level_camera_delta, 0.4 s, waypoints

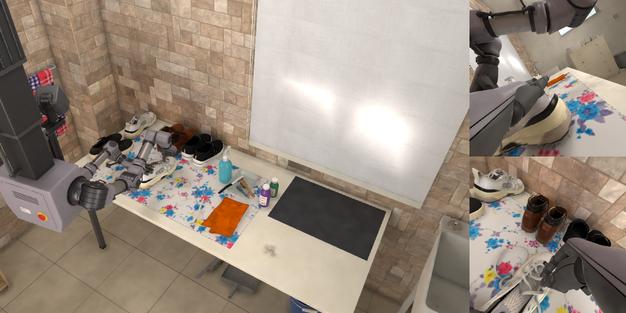R -385 1472 1737, -26 96 -13, 37 23 90, 0, tips 14 43 125, 21 52 126, 5 45 64, -12 42 57, -28 40 51. L -529 1546 1636, 40 86 -30, -83 48 27, 29, tips 56 -103 74, 30 -142 97, 5 -153 102, -20 -145 97, -45 -127 79. Base. Camera 2333, 1 64 77, 100 -2 0

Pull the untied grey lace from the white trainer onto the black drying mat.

R502494498500500500500t502511497i499490496m500500500r500500500l500500500 L494515497499499507485t495499501i495509509m500500500r505513512l502499496 B500500500
